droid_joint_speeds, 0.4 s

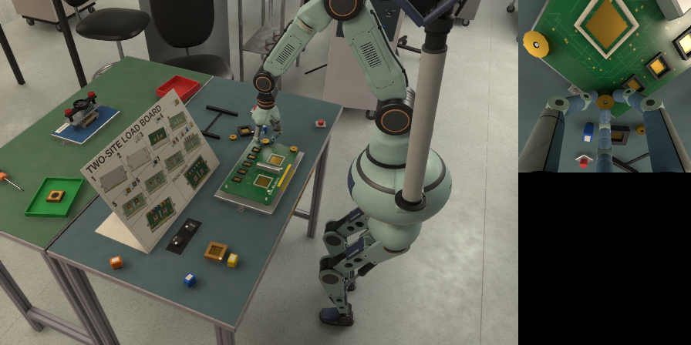R joints 4 18 123 1 30 -10, 381 -29 48, 0 0 -100, 100 8 0, 24, tips 0 -20 147, 19 11 147, -15 9 147. Torso joints 275. Base. Camera 160 1122 987, 15 -71 -68, -98 -21 1

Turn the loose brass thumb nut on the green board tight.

[0.00, 0.00, -0.01, 0.00, 0.00, 0.50, 0.96, 0.000, 0.036, -0.015, -0.040, -0.023, -0.020, 0.031, -0.019, -0.021, 0.000, 0.000, 0.000, 0.000]
